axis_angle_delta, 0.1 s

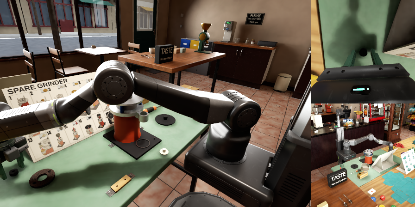R 592 579 24, 12 3 -99, 26 -96 0, 46. Base. Camera -53 606 515, 56 -71 -43, -77 -64 5

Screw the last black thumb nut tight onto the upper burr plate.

position: 0.0 0.1 -0.7; rotation: 0.74 -0.67 -0.04 0.1
base: 0.0 0.0 0.0
